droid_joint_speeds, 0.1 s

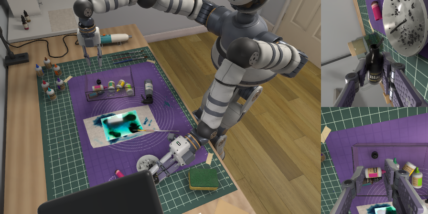R joints 132 26 49 38 -54 -89 -61, 562 -333 899, 0 0 -100, -91 42 0, 34. L joints 138 -9 -8 101 1 53 86, 634 219 830, 95 0 -31, -30 27 -92, 25. Torso joints 397. Camera 839 476 1529, -42 -51 -75, -80 60 5

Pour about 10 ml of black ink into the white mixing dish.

[0.00, 0.00, 0.00, 0.00, 0.00, 0.00, 0.00, 0.72, 0.01, -0.09, -0.02, 0.02, 0.08, -0.01, -0.09, 0.87, 0.000]
